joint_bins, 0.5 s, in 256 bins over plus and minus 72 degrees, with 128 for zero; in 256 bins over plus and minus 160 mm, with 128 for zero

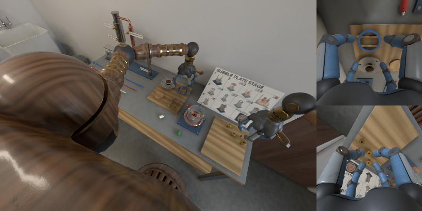R joints 52 85 -98 116 82 -85 -24, 601 -210 982, 0 1 -100, 2 100 1, 40, tips 0 -30 178, 30 0 177, 0 30 177, -29 0 178. L joints 45 80 -94 81 80 -84 87, 777 304 934, 0 0 -100, -65 -76 0, 118, tips 0 69 179, 68 0 179, 0 -69 179, -68 0 179. Torso joints 376. Camera 95 44 1609, 45 35 -82, 61 -79 0

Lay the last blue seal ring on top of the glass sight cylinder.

134 125 120 124 121 135 86 60 128 128 128 128 128 128 128 128 128 128 128 128 125 119 123 121 121 135 126 154 128 128 128 128 128 128 128 128 128 128 128 128 129
